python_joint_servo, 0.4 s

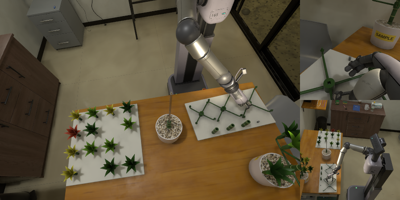R joints 97 19 41 95 -13 21 0, 519 79 65, -6 64 -77, 100 8 0, 41, tips 12 12 104, 19 66 105, 5 66 105, -9 34 55. Torso joints 843. Base. Camera 827 -409 807, -48 -1 -88, 13 99 -9
arm.servo_j([1.689, 0.323, 0.708, 1.654, -0.226, 0.373, -0.005])
arm.gripper.move(0.041)
arm.move_thumb(0.012, 0.012, 0.104)
arm.move_index(0.019, 0.066, 0.105)
arm.move_middle(0.005, 0.066, 0.105)
arm.move_ring(-0.009, 0.034, 0.055)
torso.move(0.843)
base.move(0.000, 0.000, 0.000)

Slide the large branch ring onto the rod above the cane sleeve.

arm.servo_j([1.628, 0.258, 0.718, 1.586, -0.214, 0.399, 0.002])
